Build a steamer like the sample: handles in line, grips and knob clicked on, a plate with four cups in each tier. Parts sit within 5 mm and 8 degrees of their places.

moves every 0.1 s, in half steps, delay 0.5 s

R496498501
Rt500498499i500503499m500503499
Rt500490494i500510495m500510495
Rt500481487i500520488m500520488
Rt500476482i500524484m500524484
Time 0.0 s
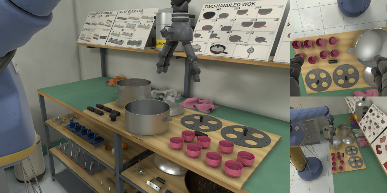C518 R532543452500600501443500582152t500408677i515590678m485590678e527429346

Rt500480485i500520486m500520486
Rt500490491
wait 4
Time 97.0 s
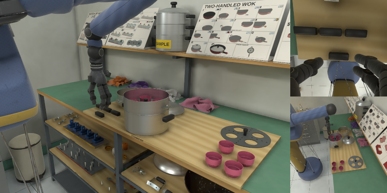C518 R442599523500600499570500429069t500453677i515545678m485545678e519462468

R496554501500502500500
R498550501t500504500i500496500m500496500
R498530499t500512500i500488500m500488500
Rt500512500m500488500
R496498499t500503500i500499500m500499500
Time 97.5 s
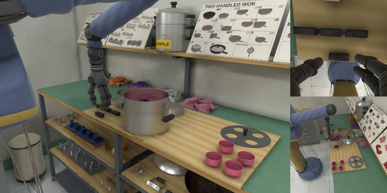C518 R442601523500600500570500429069t500453677i515545678m485545678e519463469

Rt500503499i500501500m500498499
Rt500507498i500498499m500495498
R500496500500502500500t500509498i500494499m500492499
R504476499500506500500m500492499
R512450497501516498500t500510498i500492499m500490499
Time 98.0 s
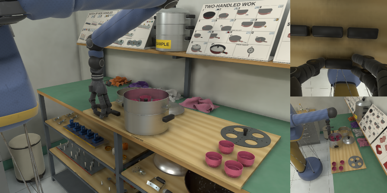C518 R442611523500600500570500428057t500459677i515538678m485540679e518471471

R531422492499540498500
R550404487500562500500m500490498e546448438
R564400485500576500500i500495499e551446427
R571402486500584500500e547452426
R571404486498586501500e544454424
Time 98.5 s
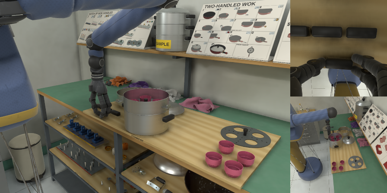C518 R442609523500600500568500427056t500460677i515539678m485540678e519470470

R575404485498588501500
R576416484498592499500
R576436484498592499500e534476431
R563466488499574498500e516464450
R543488491499552498500e506468469
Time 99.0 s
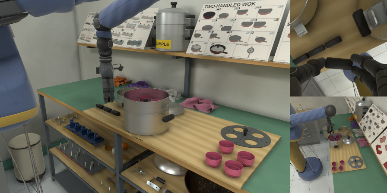C518 R456585519500600501517501401055t500461676i515536678m485540678e530457454

R520498497498528501500e503488487
Re504502493
R498498501499500498500
hold
R498500499
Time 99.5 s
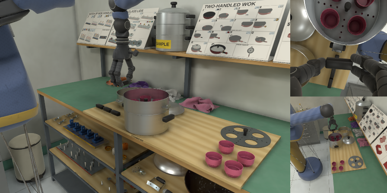C518 R477567515500600501440501420055t500461676i515536677m485540678e539446434

R498516499500498500500
R498532499500496500500
R498536499502494499500
R498532499
R498524499500498500500
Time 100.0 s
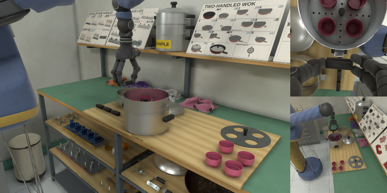C518 R480567515501600500430501428054t500461676i515536677m485540678e539444433

R498518499
R496508499
hold
hold
R498502499
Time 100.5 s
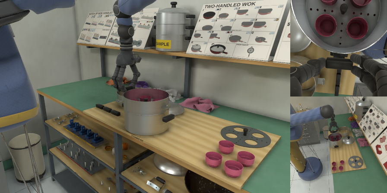C518 R480575514501600501432501426054t500461676i515535677m485540678e540449434

R496506499t500507499i500499500m500491499
R496504501t500502500m500497500
R498500501t500499500i500501500m500501500
Rt500498500i500502500m500502500
Rt500497500i500504500m500503500
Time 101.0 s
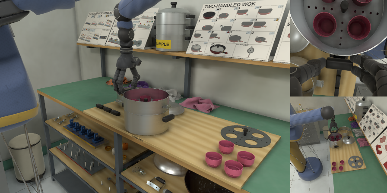C518 R480577514501600501433501426053t500461676i515535677m485540678e540451435

Rt500496500i500505500m500504500
R496498501t500495500i500509500m500504500
Rm500501500
Ri500505501
hold
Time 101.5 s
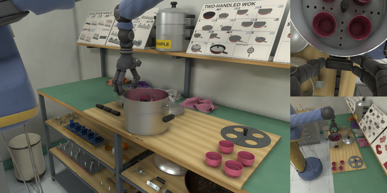C518 R480578514500600501433501426056t500460677i515535677m485542678e541452435

hold
hold
R494498502500508500500
R492498502500516500500t500504500i500496500m500496500
R494498502500512500500t500512500i500488500m500488500e499500502
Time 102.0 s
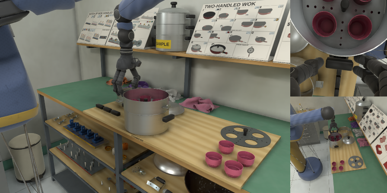C518 R480579514500600501433501426068t500454677i515545678m485545678e541452435

Rt500512500i500488500m500488500
Rt500502500i500498500m500498500
Rt500504499i500498499m500498499
Rt500508497i500495498m500495498
Rt500510497i500493498m500493498
R498498501500496500500t500511498i500491499m500491499
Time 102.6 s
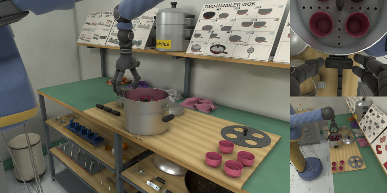C518 R480579514500600501427501431061t500458677i515542678m485541678e540452435

R498496501500492500500m500491499
hold
hold
hold
R498502499t500516496i500487497m500487497
R498506499t500523494i500482496m500482496
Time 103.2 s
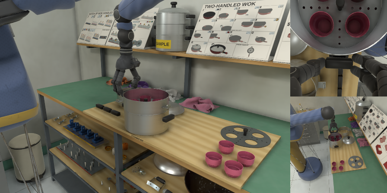C518 R480579514500600500428500430056t500460676i515539678m485539678e540452435

R496508501i500481496m500481496
R496510501t500523494
R498514499i500481496
R498518499
hold
